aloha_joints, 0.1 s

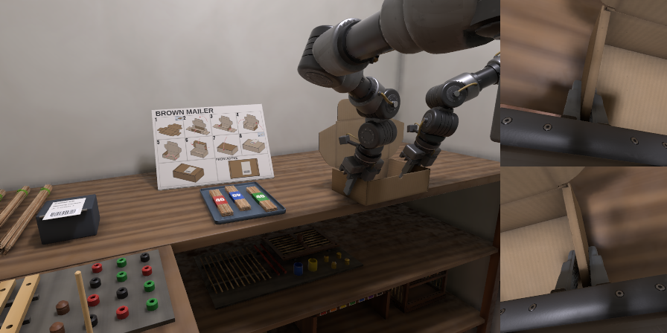R joints 82 34 -111 101 -53 -36 -27, 581 -240 33, 45 -1 -89, -4 -100 -1, 16. L joints 84 -4 -118 80 -58 -27 -9, 583 -3 27, 45 -2 -89, -4 -100 0, 9. Torso joints 764. Base. Camera -121 651 362, 88 -40 -26, -43 -90 -4
[1.472, -0.064, -2.052, 1.394, -1.017, -0.480, -0.153, 0.08, 1.426, 0.593, -1.934, 1.756, -0.932, -0.622, -0.473, 0.15, 0.764, 0.000, 0.000, 0.000]

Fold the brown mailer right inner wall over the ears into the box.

[1.472, -0.065, -2.052, 1.392, -1.017, -0.479, -0.154, 0.00, 1.425, 0.592, -1.937, 1.746, -0.937, -0.620, -0.479, 0.01, 0.764, 0.000, 0.000, 0.000]
